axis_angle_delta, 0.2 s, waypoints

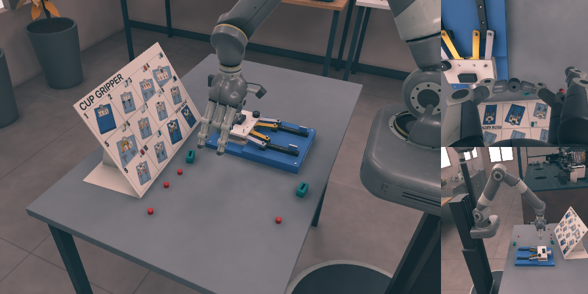R 539 -11 119, 0 0 -100, 6 100 0, 20, tips 0 -24 158, 30 106 171, 0 20 160, -30 106 171. Base. Camera 183 821 750, 33 -72 -61, -91 -42 0

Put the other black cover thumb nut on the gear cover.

position: -1.3 -4.6 -1.9; rotation: -0.66 0.58 -0.47 0.3; gripper: 0.6; thumb: 0.0 0.2 0.0; index: 0.0 0.0 0.0; middle: 0.0 -0.4 -0.2; ring: 0.0 0.0 0.0
base: 0.0 0.0 0.0
